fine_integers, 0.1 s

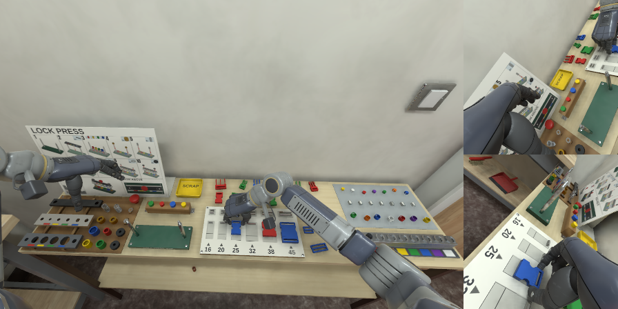R 447 5 825, 0 0 -100, 0 100 0, 17, tips 16 24 124, 16 68 125, 7 45 63, -10 42 56, -22 42 51. L 408 367 1044, 0 0 -100, -87 50 0, 96, tips 15 12 123, 21 -106 124, 4 -106 125, -13 -107 122, -28 -104 102. Base. Camera 115 5 1482, 71 3 -70, 5 -100 0
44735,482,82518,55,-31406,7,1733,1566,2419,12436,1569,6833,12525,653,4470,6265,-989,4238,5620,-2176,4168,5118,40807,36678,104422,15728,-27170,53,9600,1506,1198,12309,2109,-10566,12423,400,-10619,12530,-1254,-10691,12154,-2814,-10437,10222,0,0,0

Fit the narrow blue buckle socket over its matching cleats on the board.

44725,518,82484,55,-31404,7,2005,1573,2295,12442,1569,7133,12525,654,4472,6256,-1001,4263,5614,-2117,4126,5139,40808,36695,104416,15730,-27173,42,9600,1506,1198,12309,2109,-10565,12424,400,-10619,12530,-1254,-10691,12154,-2814,-10437,10222,14,-3,1
